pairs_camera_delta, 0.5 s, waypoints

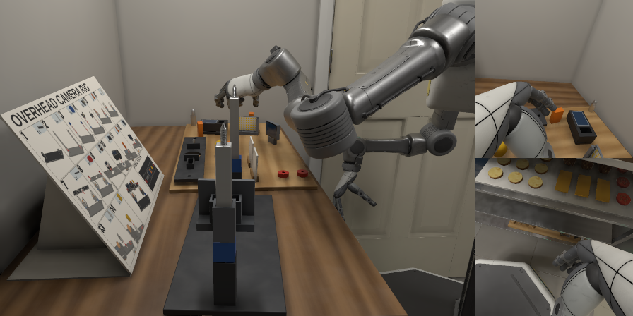R 426 191 1339, 52 85 -7, -81 51 28, 104, tips 9 -10 133, 25 112 135, 7 113 135, -11 113 131. L 4 -177 1188, -2 38 92, 100 -2 3, 90, tips 10 2 134, 26 -104 135, 7 -104 135, -11 -43 71. Base. Camera 1177, 0 -94 -33

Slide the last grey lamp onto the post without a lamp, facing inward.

R: position x=+0 y=+0 z=+0 rotation rx=-0.1 ry=+0.0 rz=+0.0 thumb thumb_x=+0 thumb_y=+0 thumb_z=+0 index index_x=+0 index_y=+0 index_z=+0 ring ring_x=+0 ring_y=+0 ring_z=+0 | L: position x=+29 y=+7 z=+125 rotation rx=+3.8 ry=+12.5 rz=+4.4 thumb thumb_x=+0 thumb_y=+0 thumb_z=+0 index index_x=+0 index_y=+0 index_z=+0 middle middle_x=+0 middle_y=+0 middle_z=+0 ring ring_x=+0 ring_y=+0 ring_z=+0 | base forward=+0 left=+0 turn_left=+0.0
